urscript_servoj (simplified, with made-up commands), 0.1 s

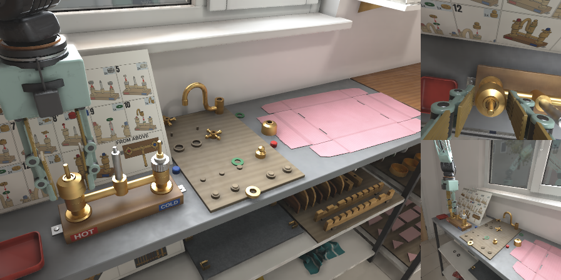R joints -47 54 92 0 34 46, 615 618 899, 0 0 -100, 0 -100 0, 54. Torso joints 231. Camera 109 617 1303, 71 -42 -56, -48 -87 5
servoj([-0.8126, 0.9457, 1.6062, 0.0032, 0.5926, 0.8101])
rq_move(177)
set_torso([0.231])

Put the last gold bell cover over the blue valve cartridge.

servoj([-0.8126, 0.9352, 1.6080, 0.0033, 0.6009, 0.8102])
rq_move(165)
